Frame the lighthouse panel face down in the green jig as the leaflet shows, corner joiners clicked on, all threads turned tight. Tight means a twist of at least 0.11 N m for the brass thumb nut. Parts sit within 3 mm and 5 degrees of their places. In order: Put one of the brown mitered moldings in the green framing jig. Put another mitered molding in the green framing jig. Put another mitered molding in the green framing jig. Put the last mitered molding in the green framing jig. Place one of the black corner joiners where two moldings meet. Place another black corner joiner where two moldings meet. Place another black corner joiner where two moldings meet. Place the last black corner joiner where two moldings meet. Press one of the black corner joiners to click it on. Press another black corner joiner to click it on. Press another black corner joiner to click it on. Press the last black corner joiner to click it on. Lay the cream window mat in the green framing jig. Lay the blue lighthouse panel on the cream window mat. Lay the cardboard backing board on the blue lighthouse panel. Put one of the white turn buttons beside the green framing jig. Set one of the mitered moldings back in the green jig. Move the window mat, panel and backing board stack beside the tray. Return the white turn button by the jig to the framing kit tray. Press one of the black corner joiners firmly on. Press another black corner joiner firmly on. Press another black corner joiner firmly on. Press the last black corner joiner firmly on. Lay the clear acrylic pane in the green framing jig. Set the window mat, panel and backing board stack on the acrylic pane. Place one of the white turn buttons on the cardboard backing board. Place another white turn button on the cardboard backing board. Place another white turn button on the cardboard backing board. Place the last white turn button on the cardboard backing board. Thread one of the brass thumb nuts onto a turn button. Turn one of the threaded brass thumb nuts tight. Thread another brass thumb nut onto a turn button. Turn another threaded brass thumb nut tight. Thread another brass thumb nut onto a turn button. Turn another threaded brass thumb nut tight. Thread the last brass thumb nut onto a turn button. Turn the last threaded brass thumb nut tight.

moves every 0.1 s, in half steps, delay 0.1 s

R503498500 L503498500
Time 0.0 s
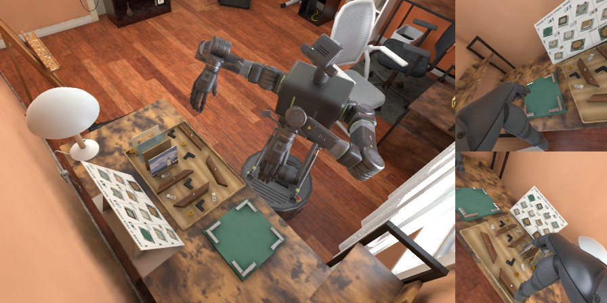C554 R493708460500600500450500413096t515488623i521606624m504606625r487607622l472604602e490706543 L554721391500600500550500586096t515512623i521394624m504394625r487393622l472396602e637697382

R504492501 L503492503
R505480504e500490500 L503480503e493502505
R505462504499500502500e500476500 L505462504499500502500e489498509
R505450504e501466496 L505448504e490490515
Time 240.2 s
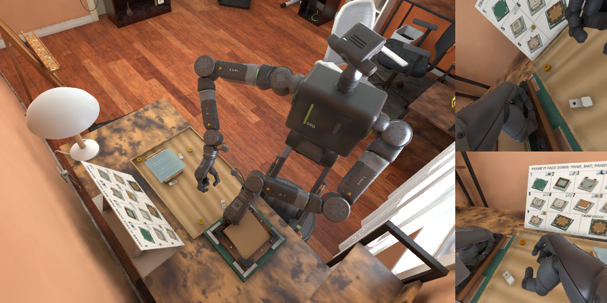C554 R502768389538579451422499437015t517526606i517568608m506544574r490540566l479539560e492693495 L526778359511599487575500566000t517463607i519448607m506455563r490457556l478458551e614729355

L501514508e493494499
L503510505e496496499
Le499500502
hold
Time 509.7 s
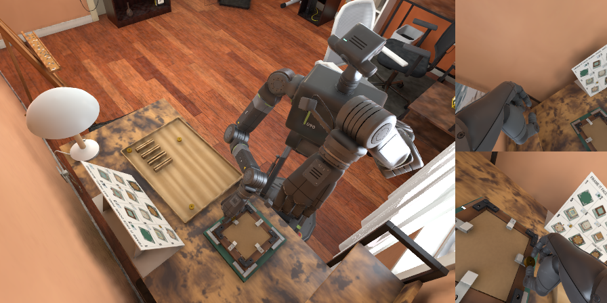C554 R525776361501600500420500440010t515529607i518564608m507545564r490543557l478542552e530751450 L541634312500600500575500566006t517468606i518438608m506457574r490459566l478461559e615636347

R500498500499424502500t501497500i500502500
R499498502499402502500t500497500i500503500
R500496500499404502500t500496500i500505500m500499502r500499501l501499501
R501494498498438499500t500498500i499504500m500499505r500498503l501498503
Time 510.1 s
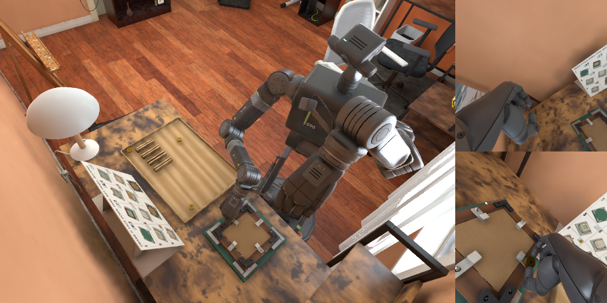C554 R525776360500600501451500413014t516526607i518566608m507545564r490543558l478542552e521747457 L541634312500600500575500566006t517468606i518438608m506457574r490459566l478461559e615636347

R501494498498474499500m500500506r500498504l500500503
Rm500500506r500498504l500499504
Rm500499505r500499503l501499504
Rm500499504
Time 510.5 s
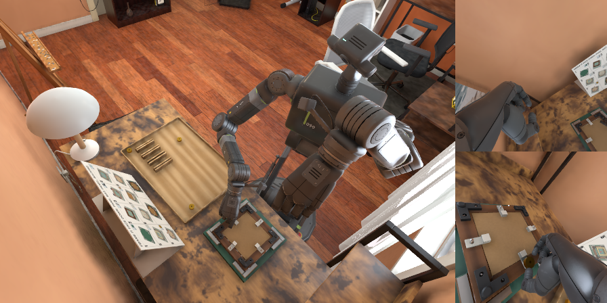C554 R525776360500600500477500403018t517524607i517570608m507544570r490540562l478540556e515743460 L540634312500600500575500566006t517468606i518438608m506457574r490459566l478461559e615636347

R502502501r500500502
R503506503l500500501
R504508501t501505500i501494500r500501502
hold
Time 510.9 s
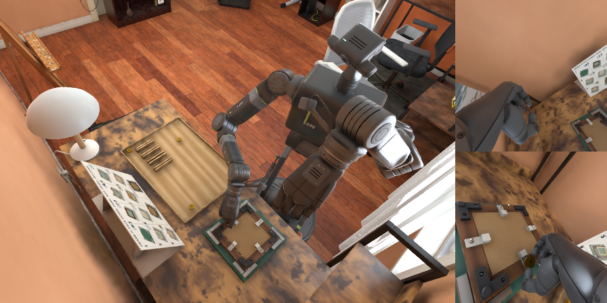C554 R525777360500600500476500403017t517524607i517569608m506543574r490539565l479539559e515743460 L540634312500600500575500566006t517468606i518438608m506457574r490459566l478461559e615636347

Ri501494500
R502498501t500497500
Rt500504497i501493496m500500499r500500499l500500499
Rt501512495i502487493m500500497r500500497l500500497
Rt502518492i503484490l501500497
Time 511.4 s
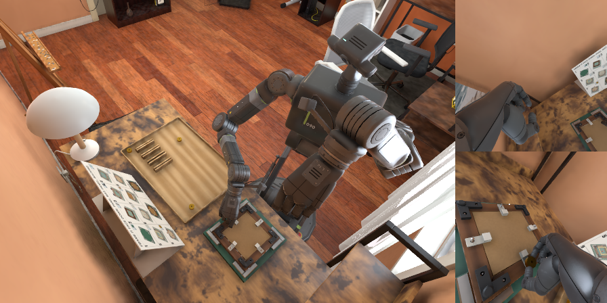C554 R525777360500600500476500403010t517528606i518563607m507543573r490540565l479539558e515743460 L540634312500600500575500566006t517468606i518438608m506457574r490459566l478461559e615636347

Rm500500497r500500497
Rt502519491i504482490m500500497r500500497l501501498
Rm500500497l500500498
Rm500500497r500500497l500500498
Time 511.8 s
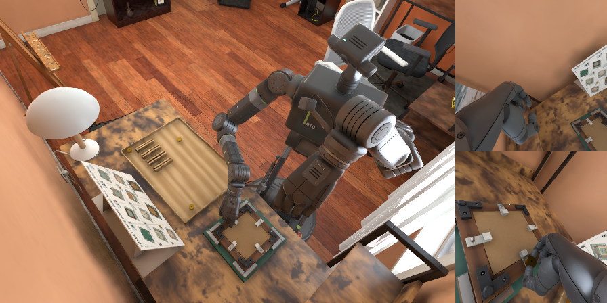C554 R525777361500600500476500403010t517529607i518563608m507543569r491540561l479540555e515743460 L541634312500600500575500566006t517468606i518438608m506457574r490459566l478461559e615636347

Rm500500497l500500498
R503498500500514500500m500500497r499500497l500501498
R502498501500542500500
R503498503500566500500m500501498r500501498l500501498
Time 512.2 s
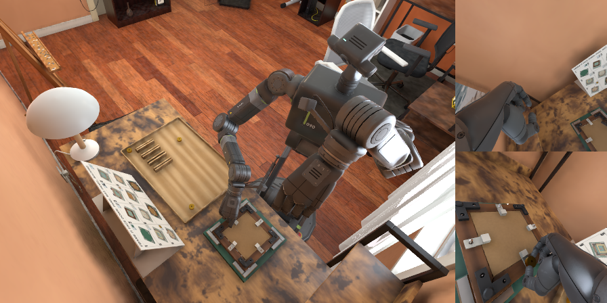C554 R525777360500600500466500406009t516529607i518563608m507543565r490540558l479540553e518745459 L540634312500600500575500566006t517468606i518438608m506457574r490459566l478461559e615636347

R503500503500576500500
R503498503500560500500
R503498503500534500500m500501499r499502499l500501499
Re502502491
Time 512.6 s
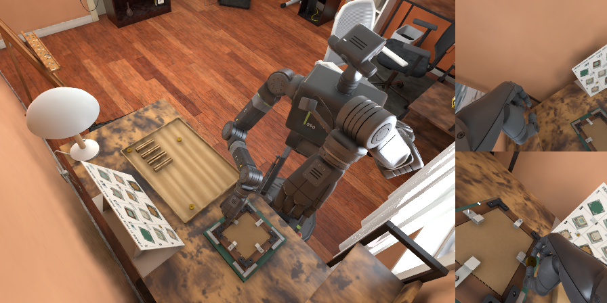C554 R525777361501600500432500427010t515529607i518563608m507545563r490541556l478541551e527750454 L541634312500600500575500566006t517468606i518438608m506457574r490459566l478461559e615636347

hold
hold
R502500501502528501500
R502500501502550501500
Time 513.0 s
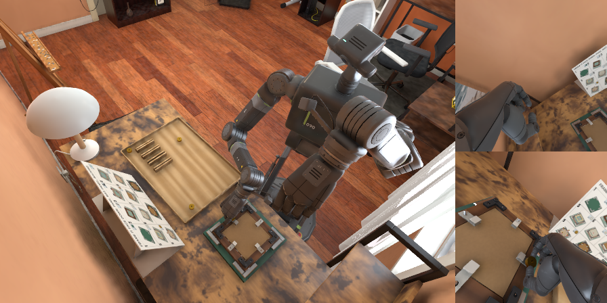C554 R525777361500600500427500431010t515529607i518563608m507545563r490543556l478542551e528751453 L540634312500600500575500566006t517468606i518438608m506457574r490459566l478461559e615636348

R502500501500542500500
hold
hold
hold
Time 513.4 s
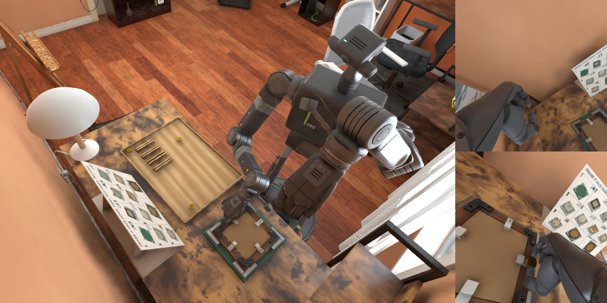C554 R525777361500600500416500446010t514529607i518563608m507545563r490543556l478542551e532752449 L541634312500600500575500566006t517468606i518438608m506457574r490459566l478461559e615636348

Rt503510496i502490496
Rt499500500i500499500
Rt500499500i500501500
R502500501t500498500i500502500
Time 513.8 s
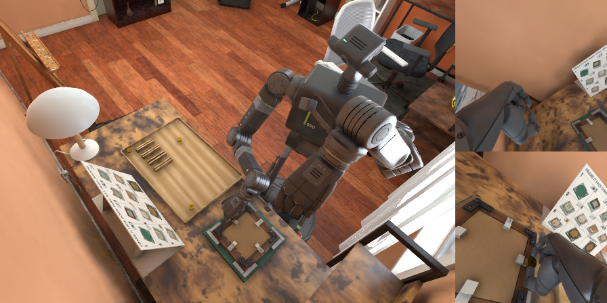C554 R525777361500600500416500446011t514529607i518564609m507545563r490543556l478542551e532752449 L541634312500600500575500566006t517468606i518438608m506457574r490459566l478461559e615636348

Rt500497500i500502499
Rt499497501i499503500
Rt500496500i499505500m500499504r500500503l500499503
Rt502499499m500500506r500499504
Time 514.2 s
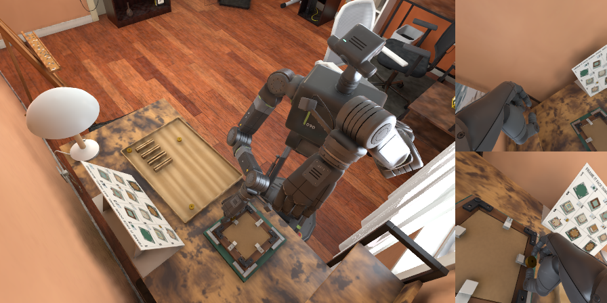C554 R525777361500600500416500446017t514524607i517568608m507545564r490542557l478542551e533752449 L540634312500600500575500566006t517468606i518438608m506457574r490459566l478461559e615636348

Ri500502500m500500506r500498507l501498506
Rm500500506l500499503
R502494501t501500500m500499505r500501503l500500503
R500488500t501500500r500500502l500500502
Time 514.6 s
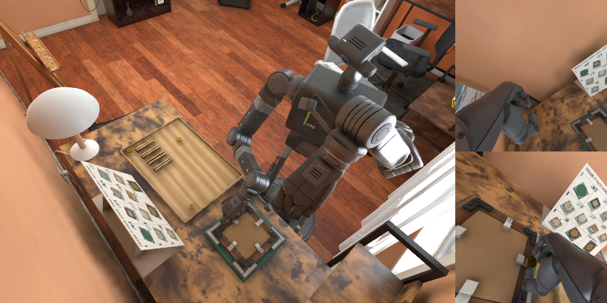C554 R525777361500600500416500446018t516524606i517570608m507544572r490541563l478540557e533752449 L541634312500600500575500566006t517468606i518438608m506457574r490459566l478461559e615636348

R501488498500478500500r500500502
R500492497500438500500m500500501l501500501
R500496500499404502500r500499501l501500501e419462557
R500496500499392502500
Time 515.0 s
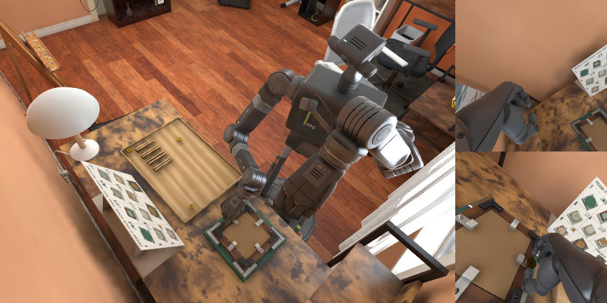C554 R525776360500600501440500420018t517524606i517570608m507544574r490541565l479540558e524749455 L541634312500600500575500566006t517468606i518438608m506457574r490459566l478461559e615636348

R500496500499412502500
R500496500498452499500l500499501
hold
hold
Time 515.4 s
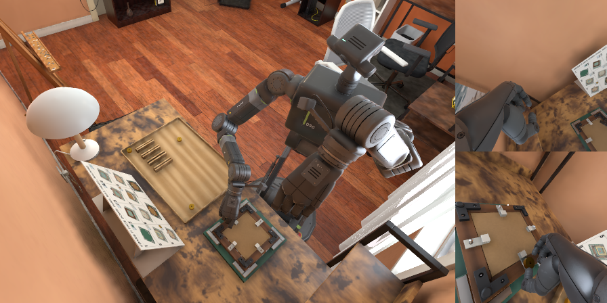C554 R525776360500600500477500403018t517524606i517570608m507544574r490540566l478539560e515743459 L540634312500600500575500566006t517468606i518438608m506457574r490459566l478461559e615636348

hold
R502502504
R500508506t500503500i500497499
Rt501505500i501494500
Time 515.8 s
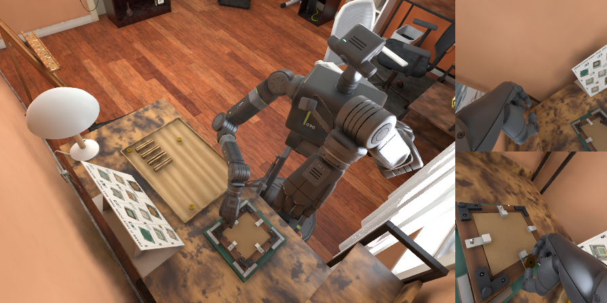C554 R525777361500600500476500403017t517525606i517569608m507544574r490540566l478539560e515743460 L540634312500600500575500566006t517468606i518438608m506457574r490459566l478461559e615636348

R502502501
Ri501495500
Rt500500499i500497498
Rt500507496i501491495m500500498r500501498l501501498
Rt501514494i503485492m500500497r500500497
Rt502516493i503484491m500500497r500500497l501500497
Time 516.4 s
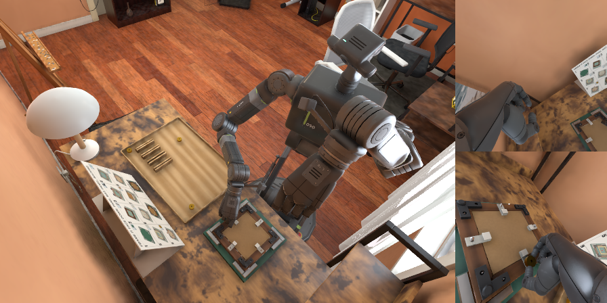C554 R524777361500600500476500403010t517528606i518564607m507544573r490540565l479539558e515743460 L540634312500600500575500566006t517468606i518438608m506457574r490459566l478461559e615636348

Rt502518492i503482491m500500497r500500497l501500498
Rm500500497r500500497l500500498
Rm500500497r500500497l500500498
Ri499482489m500500497r500500497l500500498
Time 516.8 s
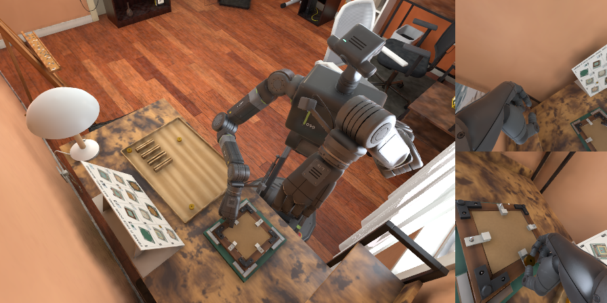C554 R524777361500600500476500403010t518529606i523563608m507544569r490540561l479540556e515743460 L540634312500600500575500566006t517468606i518438608m506457574r490459566l478461559e615636348

R507500501500506500500
R506500502500538500500t502518491i498482489m500500497r500501497l500501498
R506500502500566500500
R503500503500556500500m500500497l500501498
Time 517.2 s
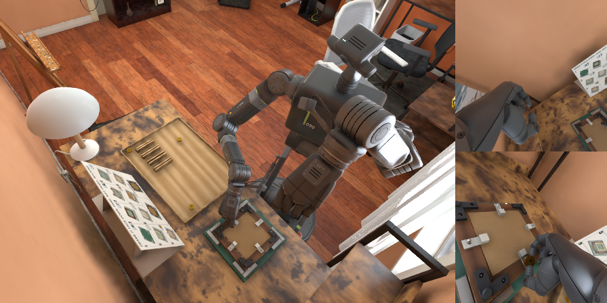C554 R525777361500600500461500408009t515530606i521564608m507544565r490540558l478540553e520747458 L540634312500600500575500566006t517468606i518438608m506457574r490459566l478461559e615636348

hold
Rt507517491m500501498r500501499l500501499
hold
hold
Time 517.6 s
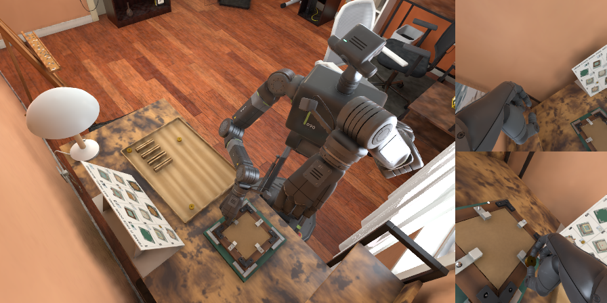C554 R525777361501600500445500416009t514530606i519564608m507545563r490541556l478541551e523748457 L541634312500600500575500566006t517468606i518438608m506457574r490459566l478461559e615636348

R502500501502520501500t507517491r499502499
R502500501502534501500
R502500501500528500500
hold
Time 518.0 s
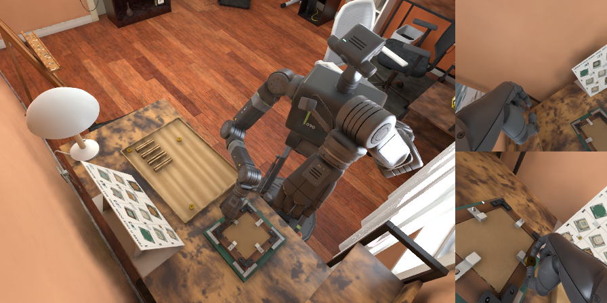C554 R525777361500600500437500423010t514530606i519564608m507545562r490543556l478542551e526750455 L541634312500600500575500566006t517468606i518438608m506457574r490459566l478461559e615636348

R502500501500504500500
Rt508518491
hold
Rt505509496i501490495
Rt499500500i500499500
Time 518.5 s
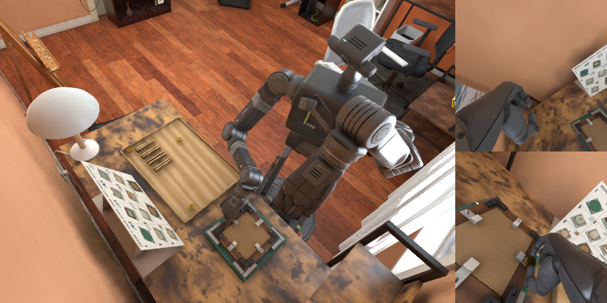C554 R525777361500600500433500426010t514530606i519564608m507545562r489543556l478542551e527750454 L541634312500600500575500566006t517468606i518438608m506457574r490459566l478461559e615636348

Rt500499500i500501500
Rt500498500i500502500
Rt500497501i500502500
Rt500497501i500503500
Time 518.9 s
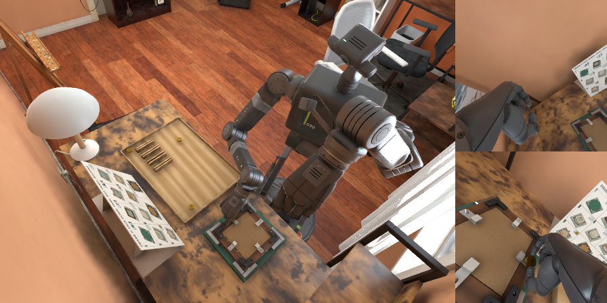C554 R525777361500600500433500426013t514527607i519566609m507545562r489543556l478542551e527750454 L541634312500600500575500566006t517468606i518438608m506457574r490459566l478461559e615636348

Rt501495500i499505500m500499504r500498504l501498502
Rt502497499i499504499m500498507l500499503
Rt502499499i498502499m500499509r500498507l501498505
Rt502500500l501499504
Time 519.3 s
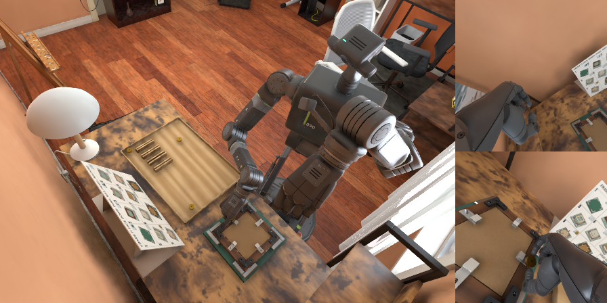C554 R525777361500600500433500426018t515523606i518570608m507543569r490541560l478540555e527750454 L541634312500600500575500566006t517468606i518438608m506457574r490459566l478461559e615636348

Rm500500504r500500504l500500503
Rt501500500l500500502
Rm500500502r500500502
Rl501500501
Rr500500502l501500501
R499492502
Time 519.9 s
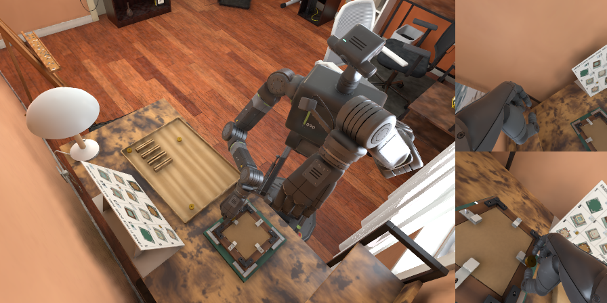C554 R525777361500600500433500426018t517523607i517570608m507543574r490540565l478539558e527750454 L541634312500600500575500566006t517468606i518438608m506457574r490459566l478461559e615636348

R490468505500504500500l500500501
R476446509500508500500t500499500i500501500
R446456519500516500500
R417480531500522500500e470482522
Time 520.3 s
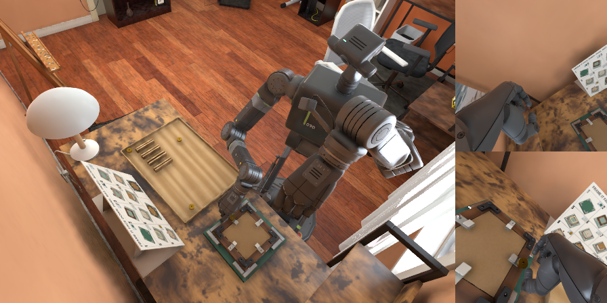C554 R520770363500600500429500430019t517523606i517571608m507543574r490541566l478539560e524749454 L541634312500600500575500566006t517468606i518438608m506457574r490459566l478461559e615636348

R399496539502526501500e467482532
R398498538500528500500e471484530
R399498537500528500500
R399498537499528502500
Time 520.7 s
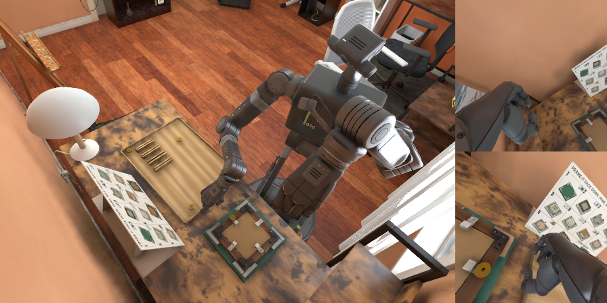C554 R499770370501600500417501445020t517523607i517571608m507543574r490541566l478539560e518745460 L540634312500600500575500566006t517468606i518438608m506457574r490459566l478461559e615636348

R405508536500526503500
R412520534502524501500
R443540522500516500500
R476552509
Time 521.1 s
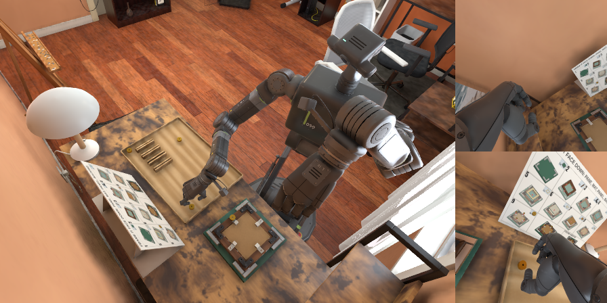C554 R483773376501600500409501458020t517523607i517571608m507543574r490541566l478539560e516744463 L540634312500600500575500566006t517468606i518438608m506457574r490459566l478461559e615636348

R499540502
hold
hold
hold
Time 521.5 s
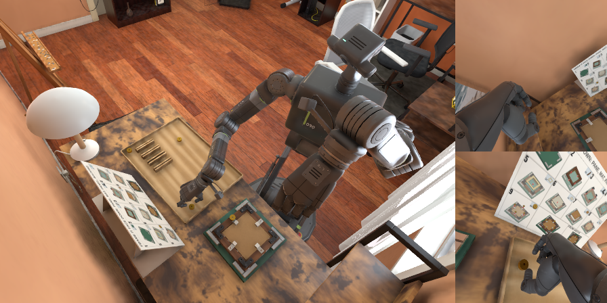C554 R481780377500600500409500459020t517523607i517571608m507543574r490541566l478539560e518745464 L541634312500600500575500566006t517468606i518438608m506457574r490459566l478461559e615636347

R503498500
R503508500
R506522500
R506532500
R506534500
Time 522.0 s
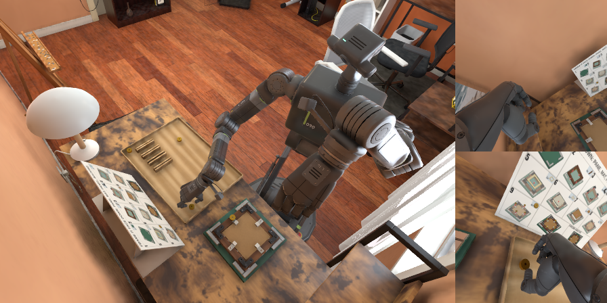C554 R481783376500600500409500459020t517523607i517571608m507543574r490541566l478539560e519746464 L540634312500600500575500566006t517468606i518438608m506457574r490459566l478461559e615636348

R503528500
R502520501
R502510501e499498502
R502504501e497496500
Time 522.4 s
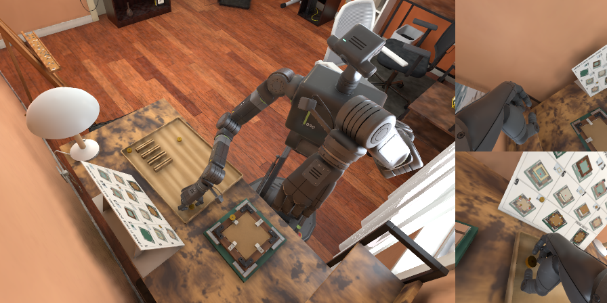C554 R482788376500600500409500459020t517523607i517571608m507543574r490541566l478539560e520747464 L540634312500600500575500566006t517468606i518438608m506457574r490459566l478461559e615636347

Re496498499
hold
Rt501505500i501495500
hold
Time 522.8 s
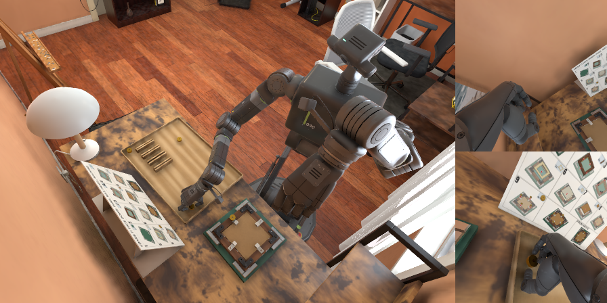C554 R481789376500600500409500459019t517523607i517571608m507543574r490541566l478539560e520747465 L540634312500600500575500566006t517468606i518438608m506457574r490459566l478461559e615636348

Ri500495500
Rt500502500i500495500
Ri501495500
Rt499498500i500499500
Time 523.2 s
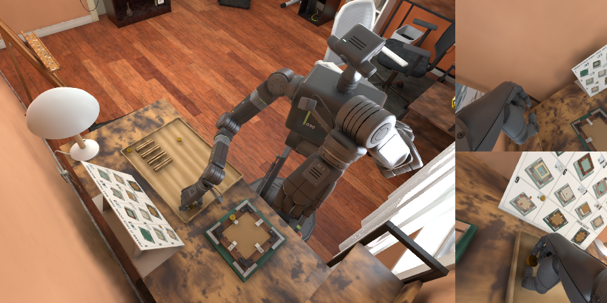C554 R481789376500600500409500459012t518527607i517565608m507543574r490541566l478539560e520747465 L540634312500600500575500566006t517468606i518438608m506457574r490459566l478461559e615636348

Rt499500499i500498499m500500499r500500499l501500499
Rt500504498i500497498m500500497r500500497l501500497
Rt501506498i501495498
Ri501496498m500500497r500500497l501500497
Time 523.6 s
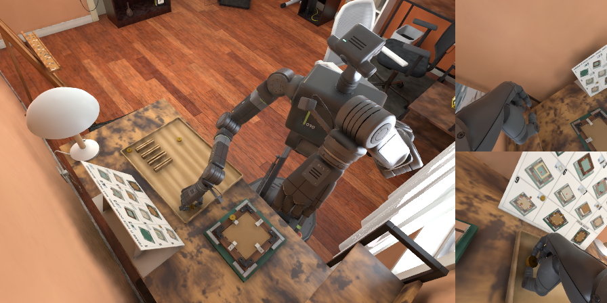C554 R481789376500600500409500459011t517528606i518564608m507543572r490541564l479539558e520747465 L540634312500600500575500566006t517468606i518438608m506457574r490459566l478461559e615636348

Rt501506498i501493497m500500497r500500497
Rm500500497l501500498
Rm500500497r500500497l500500498
Rm500500497l500500498
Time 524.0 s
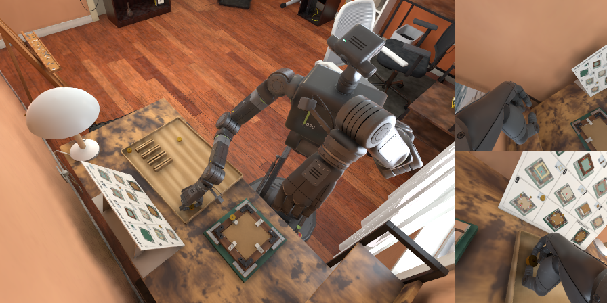C554 R481789377500600500409500459009t518529606i518563607m507543569r490540561l479539555e520747465 L540634312500600500575500566006t517468606i518438608m506457574r490459566l478461559e615636348

hold
R503492500m500500497r500501497l500501498
R503466500
R504440498
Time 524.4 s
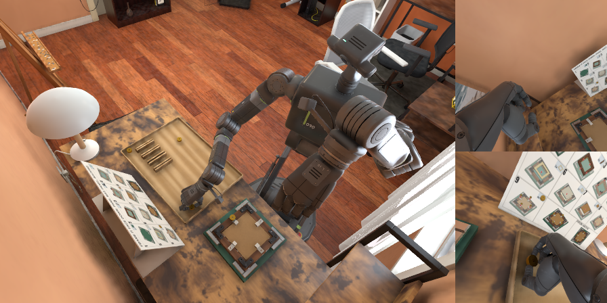C554 R482788377500600500409500459009t518529606i518564608m507543565r490541558l479540552e519746465 L540634312500600500575500566006t517468606i518438608m506457574r490459566l478461559e615636348

R518428489502494501500m500501498r500501499l500501499
R538438478502488501500
R567460457500478500500
R588482442500470500500m500501500r500501499
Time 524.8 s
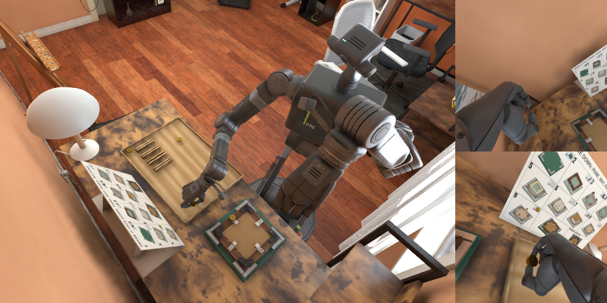C554 R486776373500600500411500454009t518529606i518564608m507544563r490542557l478541551e518745461 L540634312500600500575500566006t517468606i518438608m506457574r490459566l478461559e615636348

R600494434500464500500e514506459
R603496433500462500500e516504458
R602498435500462500500e518504455
R603498433500464500500e523504449
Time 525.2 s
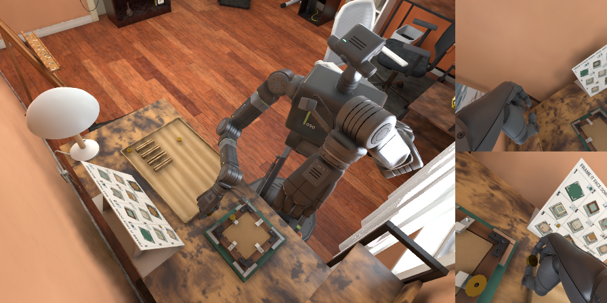C554 R505775360500600500425500434010t518529606i518564608m507545563r490543556l478541551e522747452 L540634312500600500575500566006t517468606i518438608m506457574r490459566l478461559e615636347

R600498434498464499500
R602498432498464499500
R602498432500464500500
R602496435500464500500
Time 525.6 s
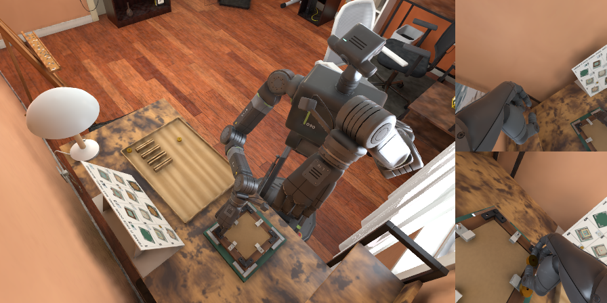C554 R526775346500600500444500417010t518529606i518564608m507545563r490543556l478541551e527747441 L541634312500600500575500566006t517468606i518438608m506457574r490459566l478461559e615636347

R602496435498464499500
R601498436498464499500
R590498443500468500500
R575496451499472502500
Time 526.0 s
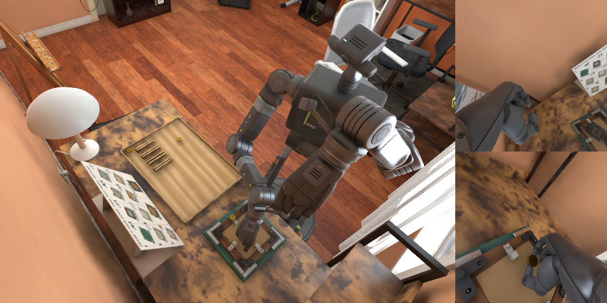C554 R543775335500600501464501407010t518529606i518564608m507545563r490543556l478541551e532746432 L541634312500600500575500566006t517468606i518438608m506457574r490459566l478461559e615636347

R543496472497484500500e509490471
R518496492498494499500
hold
hold
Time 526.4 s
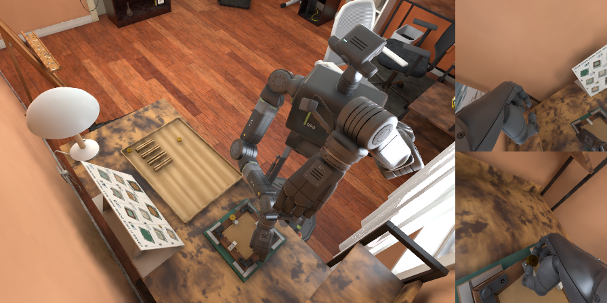C554 R553775328500600500476500403010t518529606i518564608m507545563r490543556l478541551e535744425 L541634312500600500575500566006t517468606i518438608m506457574r490459566l478461559e615636347

hold
hold
R502502501
R504506501
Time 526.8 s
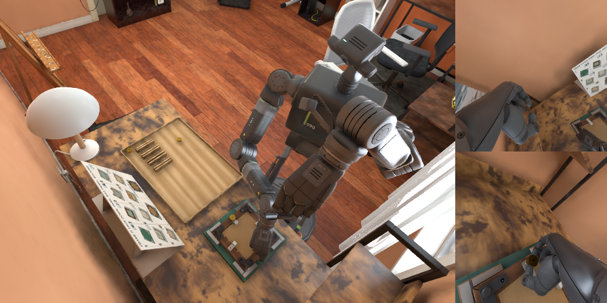C554 R553775328500600500476500403010t518529606i518564608m507545563r490543556l478541551e535744425 L541634312500600500575500566006t517468606i518438608m506457574r490459566l478461559e615636347

R503508503
R502506501
R502508501
R502508501
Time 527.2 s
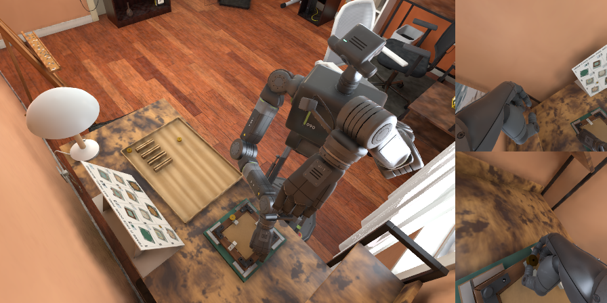C554 R553776328500600500476500403010t518530606i518564608m507545563r490543556l478541551e536744425 L541634312500600500575500566006t517468606i518438608m506457574r490459566l478461559e615636347

R500508503
Rt498504499i501492497l500501500
hold
hold
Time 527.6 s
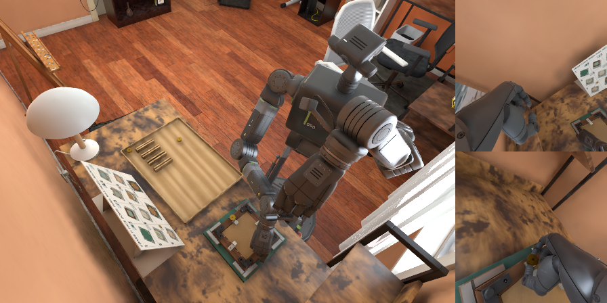C554 R554777328500600500476500403009t518530606i518563607m507545563r490543556l478542551e536745426 L541634312500600500575500566006t517468606i518438608m506457574r490459566l478461559e615636348

R497502503
R497498500
hold
R502500501
